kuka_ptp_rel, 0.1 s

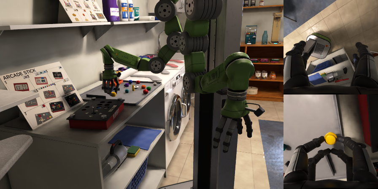R joints 28 -19 47 83 123 144 56, 394 -363 63, 0 0 -100, 77 63 0, 29, tips 19 -22 146, 18 23 146, -18 7 142, -18 -8 142. L joints 89 -28 28 119 105 165 -141, 86 438 75, 0 0 -100, 92 39 0, 126, tips 18 74 147, 18 -74 147, -18 -74 147, -18 74 147. Torso joints 804. Base. Camera 568 1068 477, -24 -93 -29, -96 27 -5

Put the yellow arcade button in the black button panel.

R: PTP_REL {A1 -2.99, A2 -0.44, A3 2.09, A4 -1.14, A5 -0.83, A6 1.00, A7 -4.47}
R: GRIP(14.2)
